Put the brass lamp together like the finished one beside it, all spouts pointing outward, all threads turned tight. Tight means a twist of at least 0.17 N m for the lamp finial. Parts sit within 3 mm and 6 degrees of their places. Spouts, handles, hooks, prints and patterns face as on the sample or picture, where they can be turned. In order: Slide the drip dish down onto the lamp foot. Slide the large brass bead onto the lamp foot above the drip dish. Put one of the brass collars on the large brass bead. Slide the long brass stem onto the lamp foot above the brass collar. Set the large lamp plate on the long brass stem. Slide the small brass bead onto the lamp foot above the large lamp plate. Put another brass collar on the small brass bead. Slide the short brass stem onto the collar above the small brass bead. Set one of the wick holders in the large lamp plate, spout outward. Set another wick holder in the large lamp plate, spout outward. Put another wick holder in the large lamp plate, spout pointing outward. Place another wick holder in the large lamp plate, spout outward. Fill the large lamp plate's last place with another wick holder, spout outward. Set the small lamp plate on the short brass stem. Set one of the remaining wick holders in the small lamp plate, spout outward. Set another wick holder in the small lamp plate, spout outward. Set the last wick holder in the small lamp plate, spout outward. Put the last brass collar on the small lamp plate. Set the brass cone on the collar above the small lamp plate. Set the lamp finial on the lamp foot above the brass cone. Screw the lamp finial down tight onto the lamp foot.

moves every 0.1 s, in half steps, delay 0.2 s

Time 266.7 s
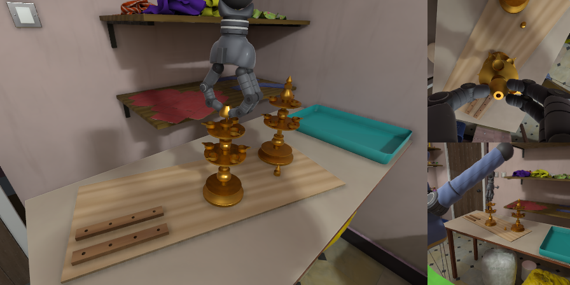C529 R512552378497600495581500441029t500472659i515523660m485524660e622445371

hold
hold
hold
Rt500508496i500493497m500493498
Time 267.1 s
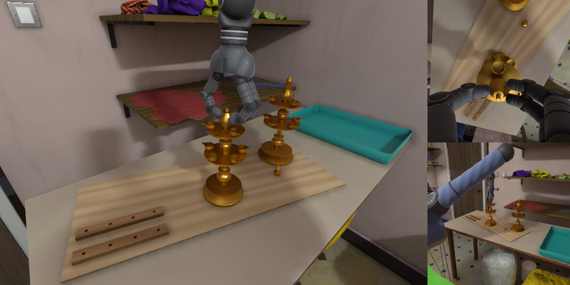C529 R512555378496600495581500441029t500472659i515523660m485524660e622445371

Rt500499500i500499500m500499500
Rt500498500i500502500m500501500
Rt500497500i500503500m500503500
Rt500496500i500505500m500505500
Rt500493500i500509500m500508500
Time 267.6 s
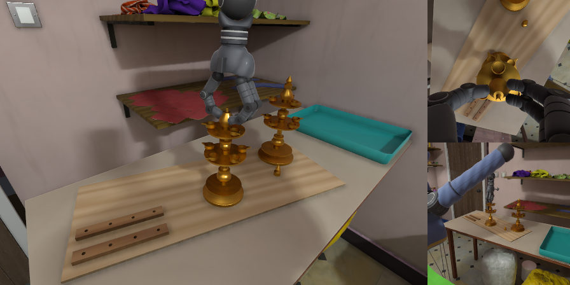C529 R512555378496600495581500441030t500471659i515524661m485524660e622445371

R499498496m500507500
Rm500505500
Rt500499500
hold
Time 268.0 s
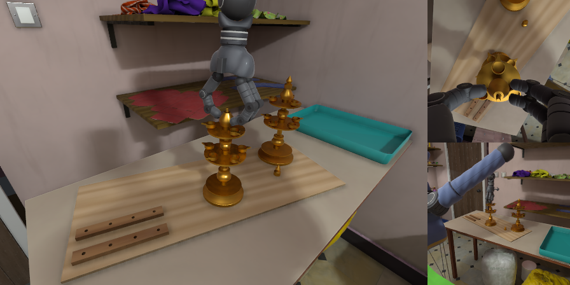C529 R512555378496600495581500441045t500465659i515532661m485532660e622445371

hold
R499482498t500508500i500494500m500495500
R502468499500502500500t500510500
R517462505500510500500t500507500m500495500
R536468513500524500500t500504500i500494500m500495500
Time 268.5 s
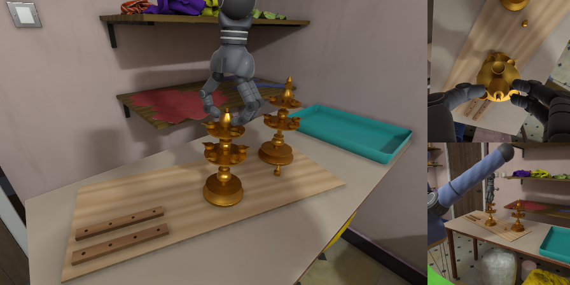C529 R512553379496600495581500441041t500468659i515531661m485531660e622444370

R556496525501548502500m500495500e564522507
R569526533500572500500t500502498i500496498m500496498e574540516
R568542535498582501500t500501500i500499500m500498500e571550519
R556546531498584501500t500503498i500496498m500496498e560552519
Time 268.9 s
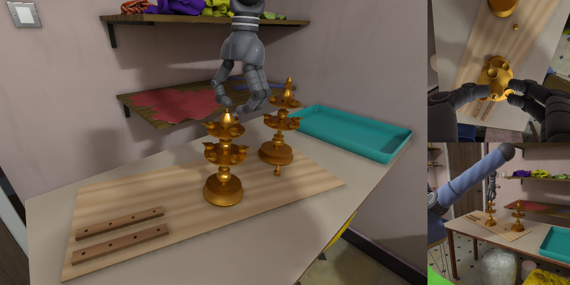C529 R523551384494600496555500416028t500474658i515524660m485525660e635448371

R545546526500584500500t500508496i500492497m500492497e548550517
R540546522500584500500t500500501i500501501m500500501e541548515
R536548519501584502500t500497502i500503502m500503502e539546514
R538552518501584502500i500505502e534544513
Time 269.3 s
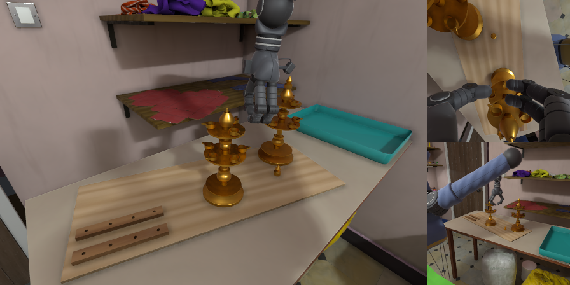C529 R533561390492600499502499400018t500479656i515519658m485520658e647458374

R539552514500584500500e530544513
R538554512500584500500e530544513
R539554509503582501500e527542511
R541556509503584501500e525540510
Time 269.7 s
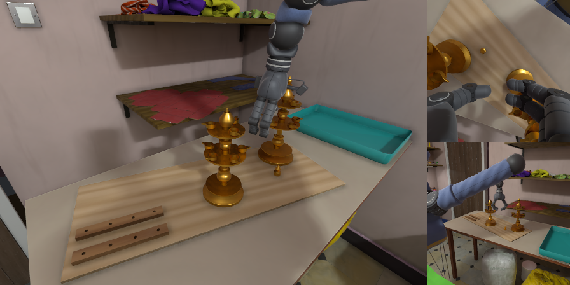C529 R542573394493600504442499419027t500475658i515524660m485524660e654467377

R543558512501584502500e522542509
R546562516500582500500e520542510
R551566518502578499500e520544510
R550566521503570501500e524548508
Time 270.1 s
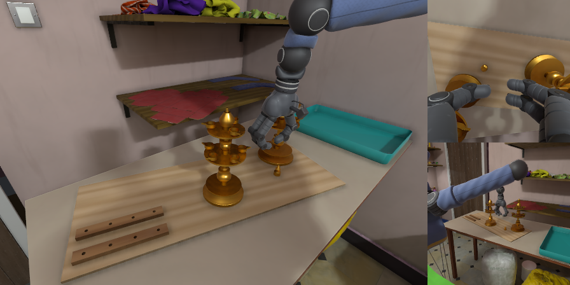C529 R551586398496600508405499470027t500474658i515524660m485524660e658475379

R535562515503542501500e518544508
R520554508500516500500e512536509
R507530502e502520506
hold
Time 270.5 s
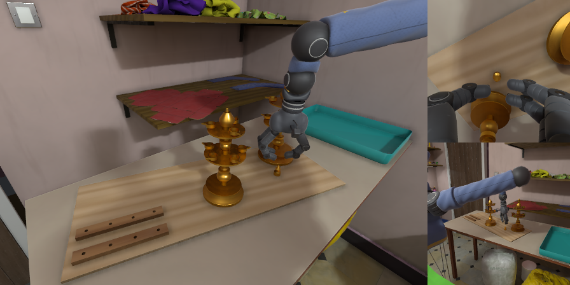C529 R561601402500600510401499511027t500474658i515524660m485524660e662483380

R499496496
hold
R499500498
R499518498
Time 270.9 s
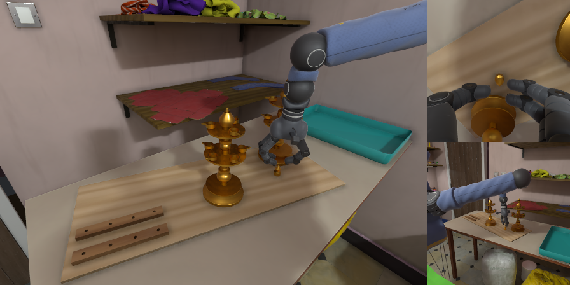C529 R561604402500600510401499511027t500474658i515524660m485524660e662484381

R497538499
R497544499
R499538498
R501528497
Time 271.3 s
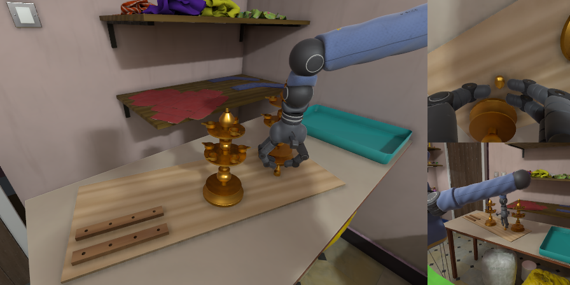C529 R561610402500600509401499511027t500474658i515524660m485524660e660487382

R501520496e497508503
Re498502501
R499500498
hold
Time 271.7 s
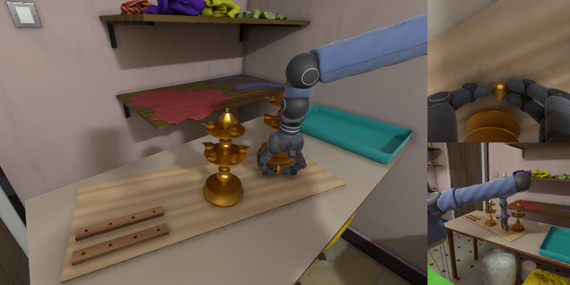C529 R561616402500600510401499511027t500474658i515524660m485524660e659489383

hold
Rt500505500i500496500m500496500
Rt500506500i500495500m500495500
Ri500495500m500495500
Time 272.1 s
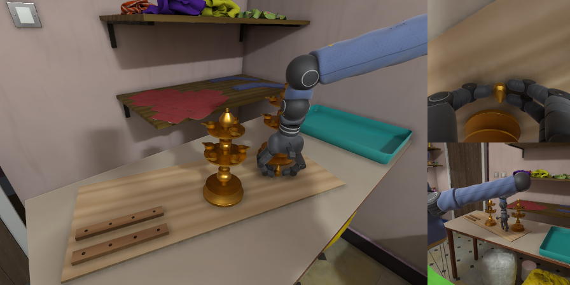C529 R561617402500600510401499511027t500474658i515524660m485524660e659489383

Rt500504500i500495500m500495500
Ri500495500m500495500
Rt500497500i500499500m500495500
Rt500502498i500497498m500498498
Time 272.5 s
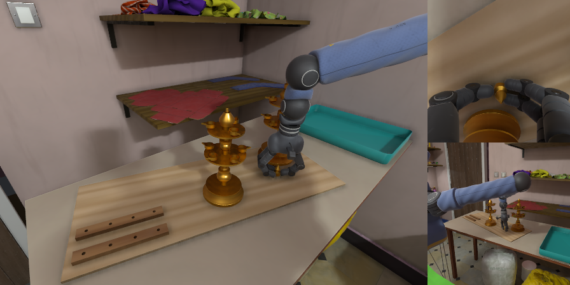C529 R561616402500600510401499511016t500480659i515519661m485518660e659489383

Rt500510494i500492495m500493495
Rt500514492i500489494m500491494
Rt500510495i500492496m500493496
R499494496t500511494i500490495m500491495
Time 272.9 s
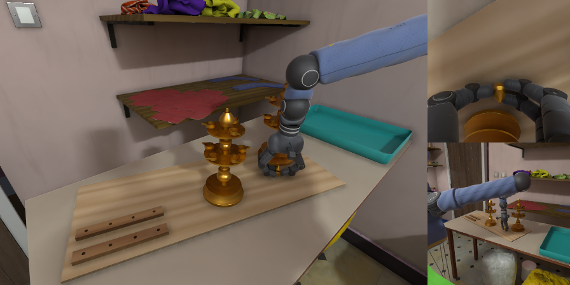C529 R561617402500600510401499511013t500481657i515517659m485516659e659489383

R499484496
R499474498t500512494i500488495m500489495
R499470498t500513494
R501470497
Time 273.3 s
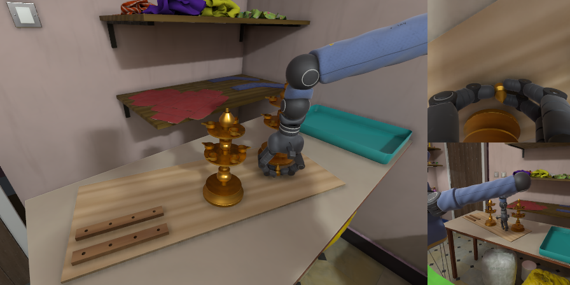C529 R561615402500600510401499511012t500482657i515517660m485516659e660488383

R501480497t500515492i500486493m500487494
Rt500516491i500484492m500486493
Rt500518490i500483491m500484492
Rt500518489i500482490m500484491
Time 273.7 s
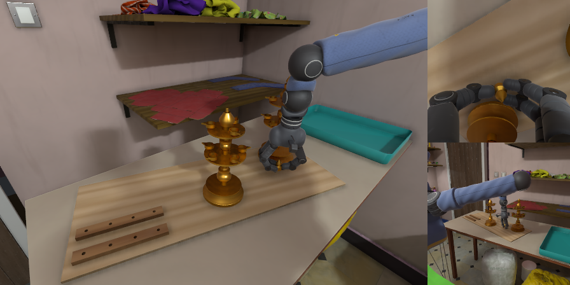C529 R561610402500600510401499511012t500482658i515517660m485516660e661487382

R499492496502498499500
R495472491502488499500
R490452484500474500500
R488442477498452501500e518476485
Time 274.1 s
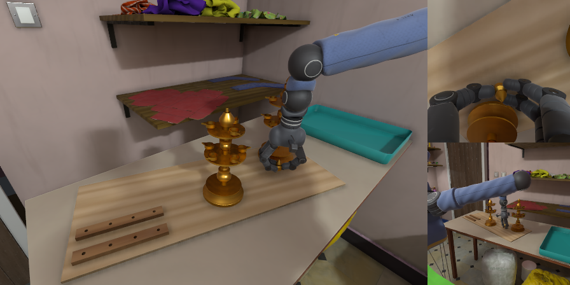C529 R561608402500599510400499507012t500482658i515516661m485516660e661486382

R484444472498432501500e520478484
R481450471498422501500e517484488
R479456471498420501500e511486490
R481460475496420499500e506488494
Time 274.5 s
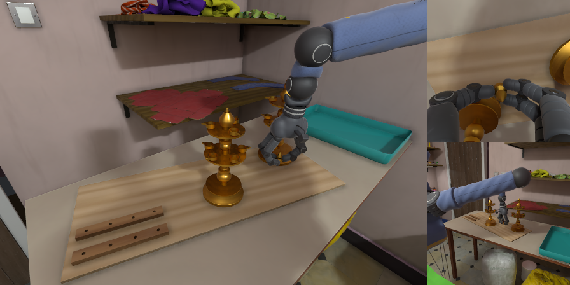C529 R558598397495600509405498469012t500482658i515516661m485516660e664481378

R481462477496420499500e502488495
R481462477497420499500e496482495
R481462477497420499500e490476495
R480462480497420499500e484476497
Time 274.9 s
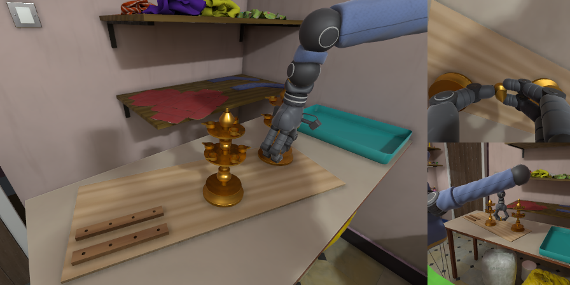C529 R554590392492600502440497420012t500482658i515516661m485516660e664476377

R479464484497420499500e478476499
R480464486499422498500e472474499
R481462488499422498500e467466497
R481462490499420496500
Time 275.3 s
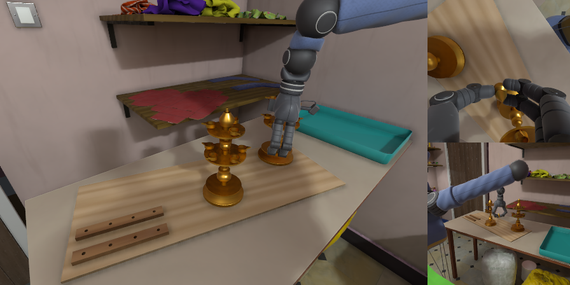C529 R549582389493600496497495400012t500482658i515516661m485516660e658470376

R482462492499420496500
R481462494499420498500e460464495
R481462494499420498500e459458491
R483462493501420496500e456458490
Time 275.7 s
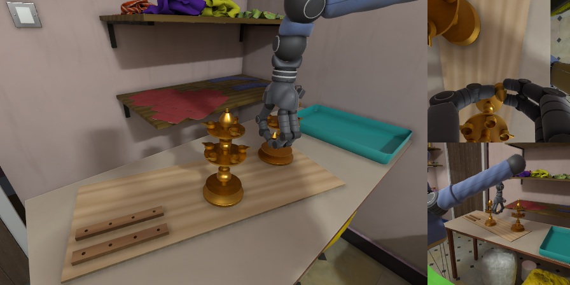C529 R546574387499600492554494416012t500482658i515516661m485516660e650461375

R483460495501420497500e457460488
R481462494501420497500e460460484
R480462492501420497500e460460484
R478462491501422497500e462460482
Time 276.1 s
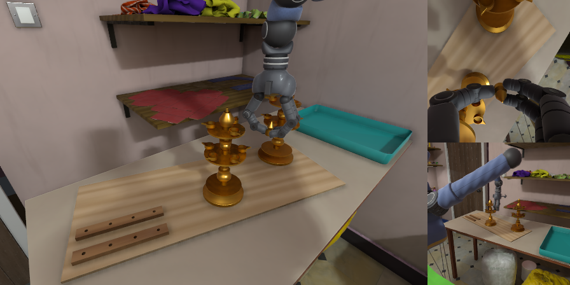C529 R542566386505600493593493463012t500482658i515516661m485516660e640451372

R476462492503422497500
R475464490504420499500
R473466489502420499500e474468480
R471466489502420499500e475466477
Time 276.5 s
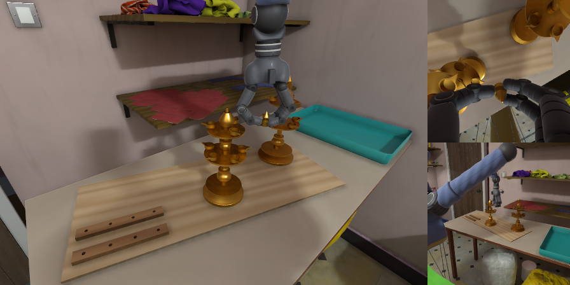C529 R537559385509600499597491522012t500482658i515516661m485516660e632442368

R468464488504420499500e480468480
R467464486504420501500e486472479
R467464484503420501500e491476480
R465464485502420499500e491478482
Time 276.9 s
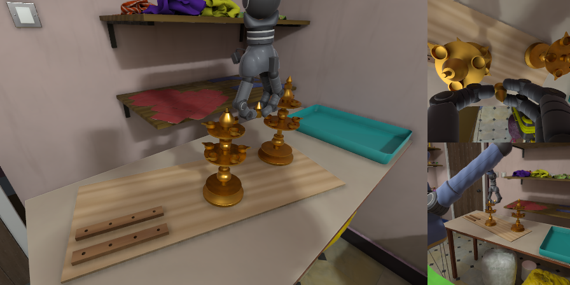C529 R530552384508599507567490574012t500482658i515516661m485516660e627434362

R459462485503422501500e491480482
R451462481501426502500e490482482
R448464480501434502500e485482486
R451480481501460502500t500518490i500482489
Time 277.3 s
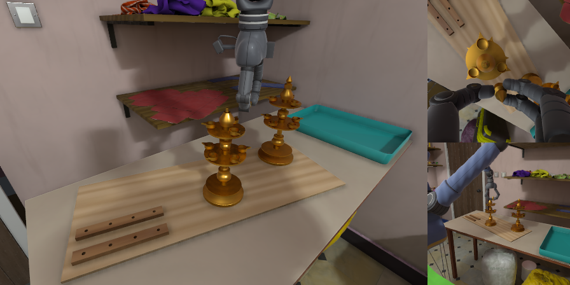C529 R522544381502599511514489598012t500482658i515516661m485516660e624428357

R459498485501486502500
R475506490
R492500494
hold
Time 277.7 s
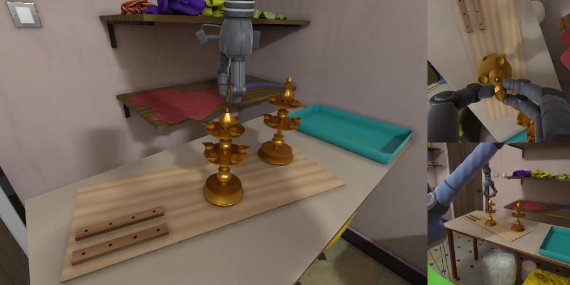C529 R511542378498599512488488599012t500482658i515516661m485516660e619426356

hold
hold
hold
R497506497
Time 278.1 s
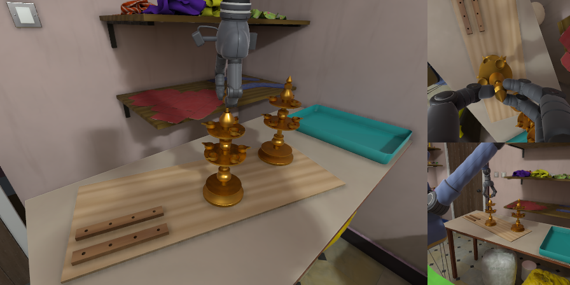C529 R512542378498599512489488599012t500482658i515516661m485516660e619427357

R498514494
R501516496
R504512499
R502506499
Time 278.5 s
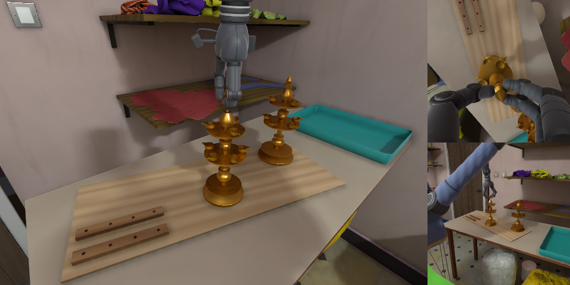C529 R511545378498599512489488599012t500482658i515516661m485516660e618428358

R499502498
R499502496
R499502496
R499500496
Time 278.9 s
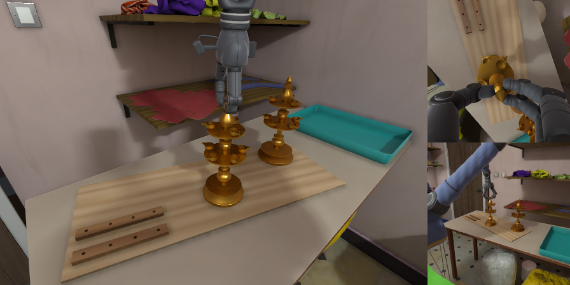C529 R512546378498599512489488599012t500482658i515516661m485516660e618429359

hold
hold
R499498496
R499502498500506500500
R497502499500540500500
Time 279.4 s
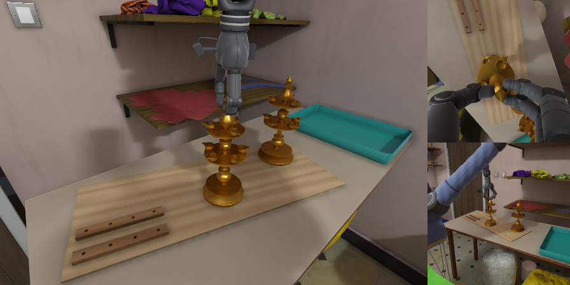C529 R512547378498599512489488599012t500482658i515516661m485516660e618429359

R497498497500578500500e468506505
R496498499502598499500
R496498499502602499500
R496498501500602500500e471516514
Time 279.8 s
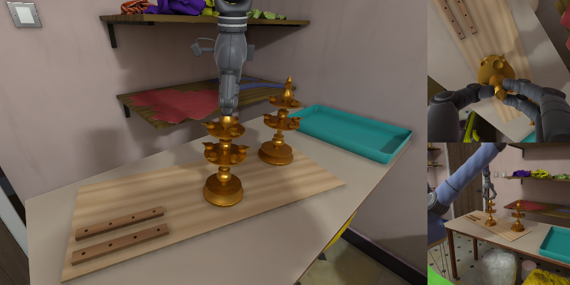C529 R512548378503599511527489596012t500482658i515516661m485516660e613430360

R496498501500604500500t500517491i500481488m500483491
R497498503502604499500
R499498503502602499500e486524520
R499498503502602499500
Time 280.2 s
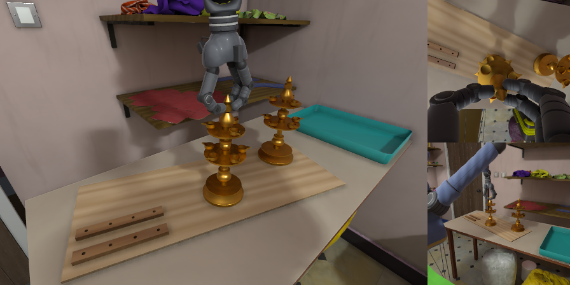C529 R511548378510599505586489549012t500482658i515516661m485516660e608434364

R499498504502604499500
R501498504502602499500e507530525
R501498504501600497500
R503498503501598497500
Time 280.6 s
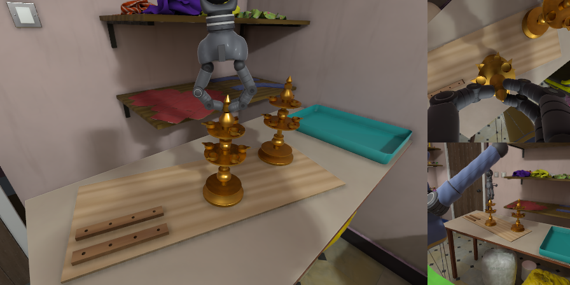C529 R511548378511599497596489475012t500482658i515516661m485516660e609440368

R503498503500596500500e525534523
R504498501500594500500
R504498501499594498500
R504498501499594498500e531534521
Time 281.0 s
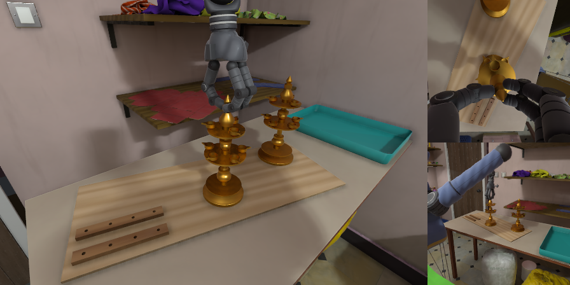C529 R511548379506599490555489417012t500482658i515516661m485516661e615447373

R506498498499590498500
R506498498499590498500
R505498496498590501500e535530515
R505498496498590501500
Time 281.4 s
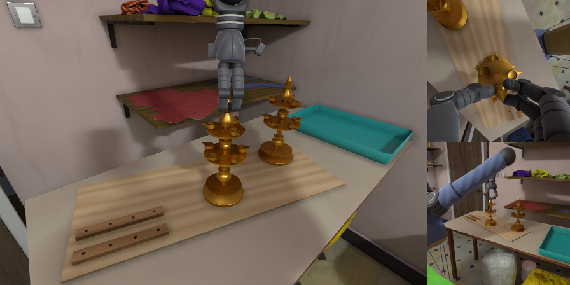C529 R512548379499599489490489401012t500482658i515516661m485516661e622454377

R504498494498590501500
R504498494497590499500e527524510
R504498494497588499500e521496495
R502498493500584500500e519486489
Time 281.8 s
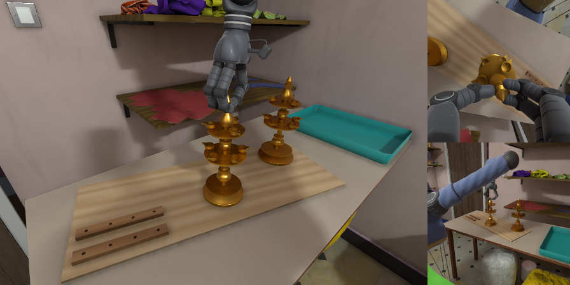C529 R512548379491599492430488430012t500482658i515516661m485516661e628458379

R502498493500582500500
R502498493498586501500e510510505
R501498491498588501500
R499498492499588503500e501502502
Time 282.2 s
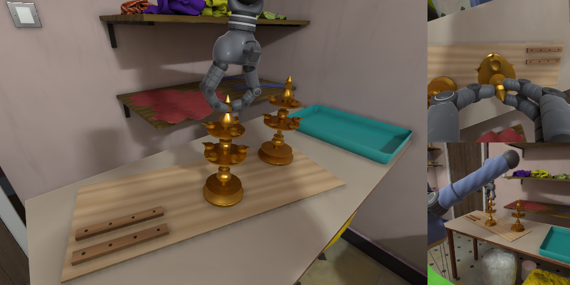C529 R512548379489599499402489486012t500482659i515516661m485515661e630456378

R499498492499586503500e497476486
R499498492499586503500e490472484
R497498492500590500500t500517491i500481486m500483490e482488496
R497498492501584502500e479500501
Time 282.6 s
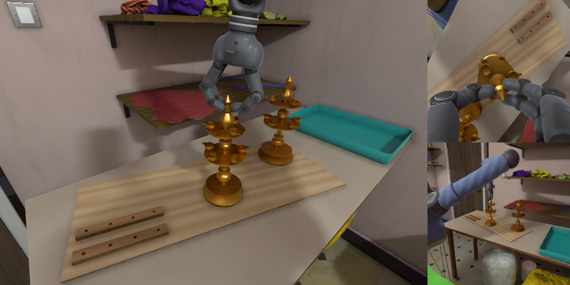C529 R512548378490599506414488549011t500482659i515516661m485516661e628452375

R496498495501550502500
R498498494
hold
hold
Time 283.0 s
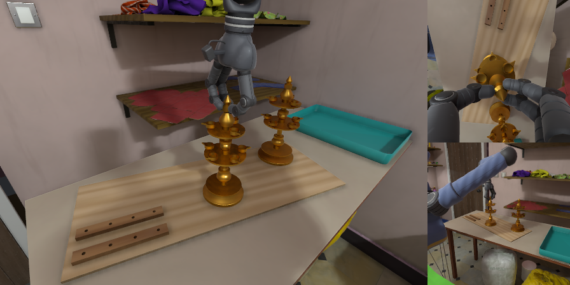C529 R512548378494599510446488584012t500482658i515516661m485516661e624451375

Rt500512494i500486491m500488493
Rt500504499i500496498m500496499
Rt500499500i500501500m500501500
Rt500497500i500502500m500502500
Rt500496500i500504500m500503500
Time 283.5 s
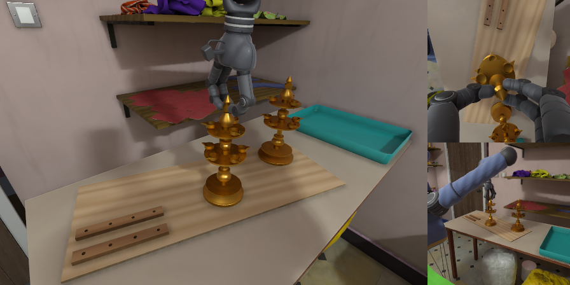C529 R512548378494599510446488584013t500482659i515517661m485516661e624451375

Rt500495500i500505500m500505500
R499498496500500500500t500496500i500506499m500507499
Ri500504499m500506499
Ri500502499m500503499
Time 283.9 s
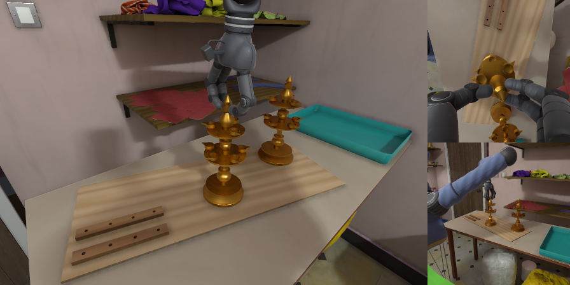C529 R512548378493599510446488584023t500476659i515522661m485522661e625451375

Rm500500499
R501498497500490500500m500499500e507494495
R502498499500458500500i500499500e517476483
R502494499499426498500e522480484
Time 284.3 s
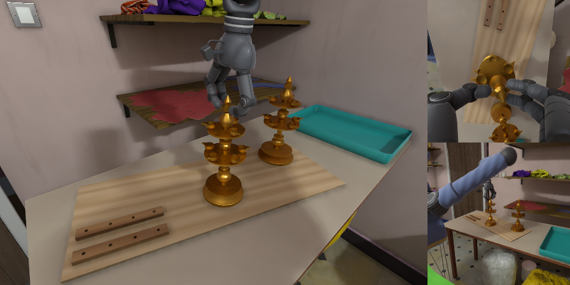C529 R512548378493599509444488582026t500475659i515524660m485524660e625450375

R502494499499414498500
R500498500499412498500e517504500
R500498500499410498500
R499498498499410498500e504498499
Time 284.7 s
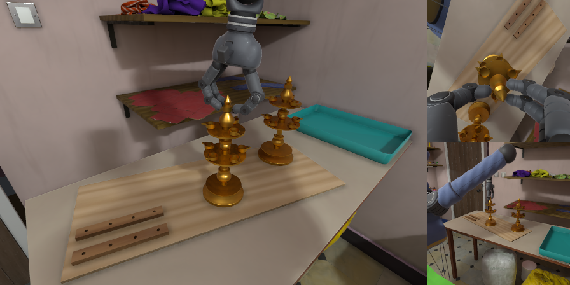C529 R512548378490599504407490535026t500475659i515523660m485524660e628447372

R499498496499412498500
R497496499501412497500e492490494
R497498499501412497500
R499496496501414497500e484482491
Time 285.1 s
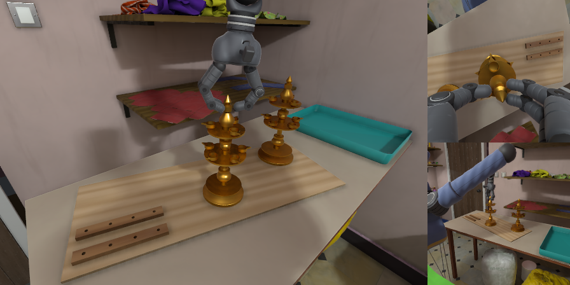C529 R512548379492600496408491461026t500475659i515523660m485524660e627445371

R499498498502416499500
R499496498502416499500
R499498498501412497500
R497498499502408499500
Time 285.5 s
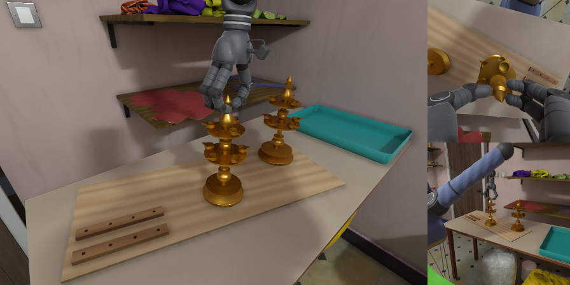C529 R512548379496600493443492418026t500475659i515523660m485524660e623441369

R497498497504408499500
R499496496504408499500
R497496497502406499500e475472477
R497498497503404501500
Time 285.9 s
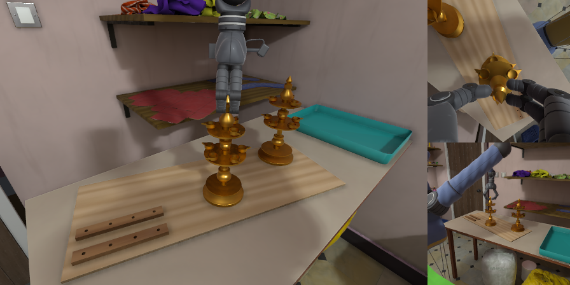C529 R512548379501600494510493401026t500475659i515523660m485524660e618437366

R499498496503402501500
R499498496503402501500e483472476
R499498496503402501500
R498496494503402501500
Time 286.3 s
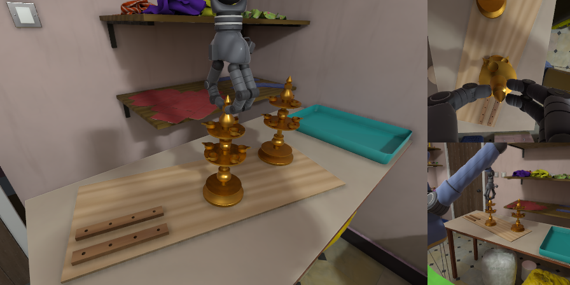C529 R512548379504600497574495433026t500475659i515523660m485524660e613430360

R498498494501402502500e493480479
R499498496501404502500
R501496496501404502500
R501496496499402503500e502482480
